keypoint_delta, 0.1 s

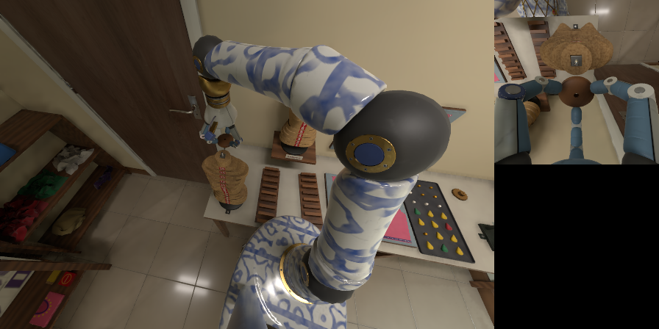R -73 417 362, -1 100 1, -74 -1 67, 47, tips 0 -32 135, 27 15 135, -27 15 135. Base. Camera 830, 0 84 54, 100 0 0

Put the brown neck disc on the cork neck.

R497493487490500510512501489t500504498i495497498m505497498 B500500500
